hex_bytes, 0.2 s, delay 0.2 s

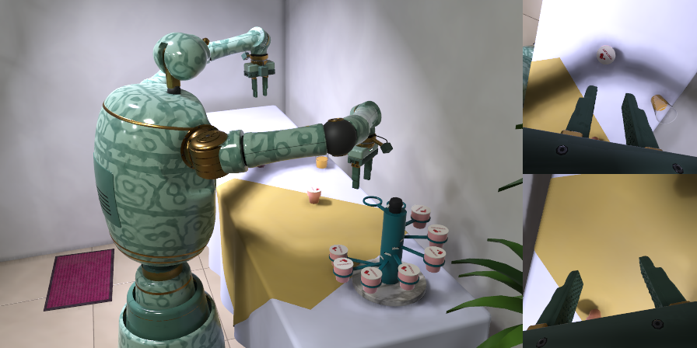R 293 743 1517, 0 100 0, -59 0 -81, 66. L -19 622 2056, 0 100 -1, 90 0 44, 30. Base. Camera 928, -1 43 90, 100 2 0

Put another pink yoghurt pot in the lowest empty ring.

5A36CA8E78067FC73B65C800800800800800800B9A800800800
